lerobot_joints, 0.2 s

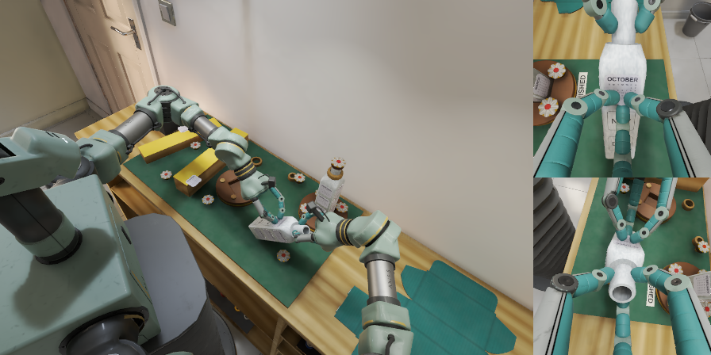R joints 89 36 -89 87 -75 82 -160, 502 -58 196, -23 65 -72, 97 10 -22, 23, tips 0 -19 146, 17 11 146, -16 11 146. L joints 84 45 -91 121 -113 48 -66, 474 32 161, 23 -68 -69, -71 -61 37, 6, tips 0 11 147, 12 -5 146, -9 -4 147. Torso joints 327. Base. Camera 179 -366 898, 36 55 -75, 86 -50 4
{"right_j1.pos": 89.1, "right_j2.pos": 36.4, "right_j3.pos": -88.8, "right_j4.pos": 87.3, "right_j5.pos": -75.2, "right_j6.pos": 81.6, "right_j7.pos": -160.5, "right_grip.pos": 16, "right_thumb_x.pos": 0.0, "right_thumb_y.pos": -18.7, "right_thumb_z.pos": 145.6, "right_index_x.pos": 16.6, "right_index_y.pos": 10.6, "right_index_z.pos": 145.7, "right_middle_x.pos": -16.5, "right_middle_y.pos": 11.0, "right_middle_z.pos": 145.8, "left_j1.pos": 84.3, "left_j2.pos": 45.4, "left_j3.pos": -91.3, "left_j4.pos": 120.6, "left_j5.pos": -113.2, "left_j6.pos": 48.1, "left_j7.pos": -66.4, "left_grip.pos": 5, "left_thumb_x.pos": 0.0, "left_thumb_y.pos": 11.0, "left_thumb_z.pos": 146.7, "left_index_x.pos": 12.1, "left_index_y.pos": -4.9, "left_index_z.pos": 146.4, "left_middle_x.pos": -8.8, "left_middle_y.pos": -3.9, "left_middle_z.pos": 147.1, "t1.pos": 326.7, "forward.pos": 0.0, "left.pos": 0.0, "turn_left.pos": 0.0}

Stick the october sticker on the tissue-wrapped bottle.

{"right_j1.pos": 89.1, "right_j2.pos": 36.3, "right_j3.pos": -88.8, "right_j4.pos": 87.2, "right_j5.pos": -75.2, "right_j6.pos": 81.7, "right_j7.pos": -160.6, "right_grip.pos": 6, "right_thumb_x.pos": 2.0, "right_thumb_y.pos": 0.8, "right_thumb_z.pos": 135.6, "right_index_x.pos": -5.9, "right_index_y.pos": -3.5, "right_index_z.pos": 132.2, "right_middle_x.pos": 7.5, "right_middle_y.pos": -1.9, "right_middle_z.pos": 131.1, "left_j1.pos": 82.2, "left_j2.pos": 48.8, "left_j3.pos": -91.5, "left_j4.pos": 121.7, "left_j5.pos": -111.8, "left_j6.pos": 46.0, "left_j7.pos": -69.0, "left_grip.pos": 28, "left_thumb_x.pos": 0.0, "left_thumb_y.pos": 28.2, "left_thumb_z.pos": 145.6, "left_index_x.pos": 25.2, "left_index_y.pos": -14.3, "left_index_z.pos": 146.2, "left_middle_x.pos": -24.8, "left_middle_y.pos": -14.5, "left_middle_z.pos": 146.0, "t1.pos": 326.5, "forward.pos": 0.0, "left.pos": -0.1, "turn_left.pos": 0.0}
